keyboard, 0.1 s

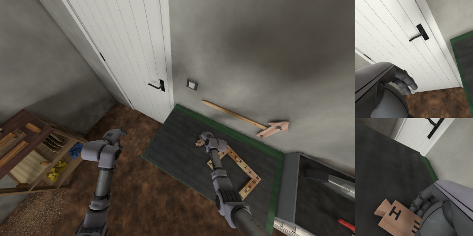R 211 946 275, 0 100 0, -43 0 90, 40, tips 15 16 124, 23 71 125, 5 71 125, -12 41 58, -27 38 53. L -330 696 206, 0 100 0, 0 0 -100, 66, tips 15 -7 124, 24 -87 125, 5 -87 126, -11 -40 66, -27 -38 59. Base. Head 0 63. Camera 1846, 0 89 45, 100 0 0

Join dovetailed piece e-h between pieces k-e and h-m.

R> r8 x15
